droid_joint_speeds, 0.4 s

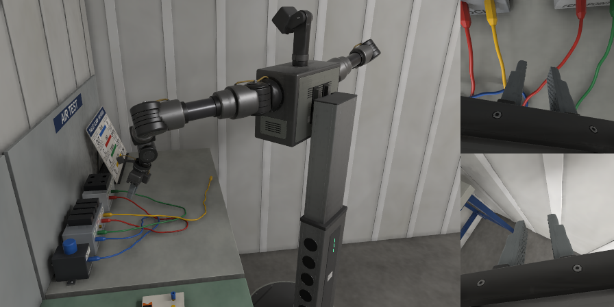R joints 37 110 -76 135 0 -29 97, 392 -531 1168, 76 -5 -64, -7 -100 0, 28. L joints 85 70 -115 105 -51 -30 150, 483 531 1010, 34 21 -92, 51 -86 -1, 28. Torso joints 929. Base. Camera -650 1263 1710, 59 -71 -38, -77 -64 0

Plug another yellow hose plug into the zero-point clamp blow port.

[0.00, 0.01, 0.03, 0.01, -0.03, 0.00, 0.02, 0.74, 0.05, -0.24, -0.04, 0.51, -0.09, -0.21, -0.04, 0.74, -0.006, 0.000, 0.000, 0.000]
